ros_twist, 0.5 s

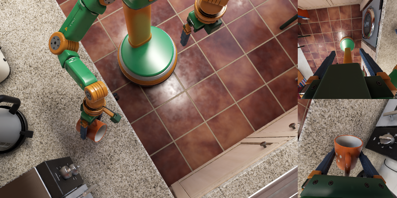R 365 -456 969, 25 -42 -87, 34 -81 49, 70. L 330 -32 1232, 0 0 -100, 0 -100 0, 80. Camera 511 -303 1972, -13 8 -99, 52 85 0

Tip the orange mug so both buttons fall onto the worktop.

right_twist: {linear: {x: -0.012, y: -0.014, z: -0.008}, angular: {x: -0.41, y: 0.79, z: -0.18}}
right_gripper: {position: 0.060}
left_twist: {linear: {x: 0.000, y: 0.000, z: 0.000}, angular: {x: 0.00, y: 0.00, z: 0.00}}
left_gripper: {position: 0.080}
